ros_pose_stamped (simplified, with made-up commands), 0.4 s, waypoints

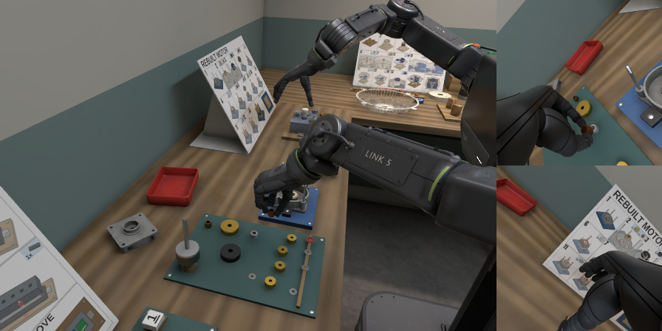R 554 -121 161, 0 0 -100, 100 0 0, 81, tips 13 -10 103, 18 89 104, 3 90 105, -11 90 102, -24 88 86. L 524 272 78, 1 0 -100, -100 7 -1, 4, tips 12 -27 104, 13 -51 105, 6 -37 57, -9 -34 51, -18 -34 46. Base. Camera 433 777 482, 23 -83 -51, -96 -28 2
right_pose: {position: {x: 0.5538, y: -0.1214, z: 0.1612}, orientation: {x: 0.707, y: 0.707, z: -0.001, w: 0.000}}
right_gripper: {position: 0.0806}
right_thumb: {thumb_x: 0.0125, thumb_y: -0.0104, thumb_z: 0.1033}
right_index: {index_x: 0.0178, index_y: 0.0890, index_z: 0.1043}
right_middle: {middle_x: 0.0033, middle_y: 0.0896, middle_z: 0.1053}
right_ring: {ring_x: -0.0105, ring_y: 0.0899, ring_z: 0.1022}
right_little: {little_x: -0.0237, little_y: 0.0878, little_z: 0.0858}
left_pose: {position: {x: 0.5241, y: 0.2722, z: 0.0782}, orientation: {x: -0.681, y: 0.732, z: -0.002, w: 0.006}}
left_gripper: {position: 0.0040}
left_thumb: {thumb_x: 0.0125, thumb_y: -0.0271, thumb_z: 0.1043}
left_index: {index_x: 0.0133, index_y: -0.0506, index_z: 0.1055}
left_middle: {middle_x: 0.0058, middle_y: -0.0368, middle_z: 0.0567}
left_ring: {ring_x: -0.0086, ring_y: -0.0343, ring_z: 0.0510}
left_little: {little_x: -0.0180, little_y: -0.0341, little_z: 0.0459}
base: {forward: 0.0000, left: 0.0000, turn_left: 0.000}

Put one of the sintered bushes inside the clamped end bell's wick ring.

right_pose: {position: {x: 0.5539, y: -0.1218, z: 0.1611}, orientation: {x: 0.707, y: 0.707, z: -0.002, w: 0.000}}
left_pose: {position: {x: 0.5063, y: 0.1668, z: 0.1120}, orientation: {x: -0.681, y: 0.732, z: -0.001, w: 0.005}}
left_gripper: {position: 0.0000}
left_thumb: {thumb_x: 0.0135, thumb_y: -0.0331, thumb_z: 0.1028}
left_index: {index_x: 0.0137, index_y: -0.0452, index_z: 0.1038}
left_middle: {middle_x: 0.0057, middle_y: -0.0367, middle_z: 0.0572}
left_ring: {ring_x: -0.0088, ring_y: -0.0345, ring_z: 0.0511}
left_little: {little_x: -0.0176, little_y: -0.0341, little_z: 0.0457}
base: {forward: -0.0002, left: -0.0002, turn_left: 0.000}
